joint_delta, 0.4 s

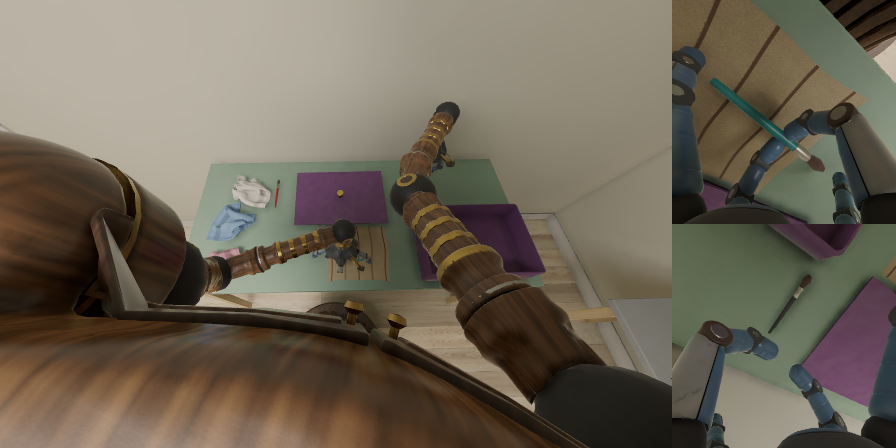R joints -31 60 69 50 -54 -86 -108, 848 -141 989, 0 0 -100, -6 100 0, 26, tips 0 -23 163, 146 0 157, 0 23 163, -146 0 157. L joints 80 27 -130 112 21 -94 65, 399 88 832, -1 0 -100, -98 -19 1, 7, tips 0 13 162, 121 0 174, 0 -14 162, -121 0 174. Torso joints 560. Base. Head 17 63. Camera 97 20 1784, 43 13 -89, 29 -96 0

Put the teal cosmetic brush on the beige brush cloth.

R500500500499500500500501t500500500i500500500m500500500r500500500 L479457512483469484538493t500497499i500500500m500505497r500500500
